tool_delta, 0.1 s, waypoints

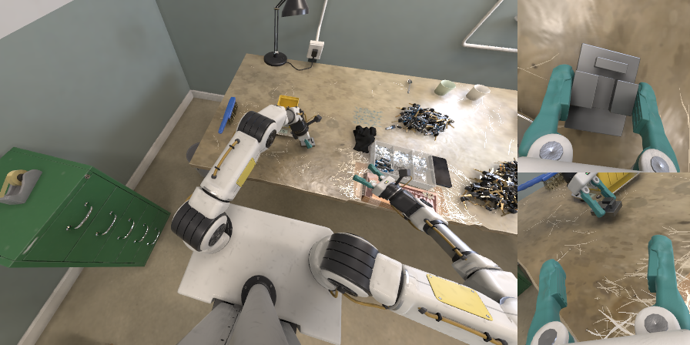R 404 585 316, -54 19 82, 83 1 55, 72. L 242 678 546, 53 85 3, 5 0 -100, 50. Camera 716, 0 88 48, 100 0 0

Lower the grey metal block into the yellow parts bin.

R500500499500500500500 L512495474509501486491
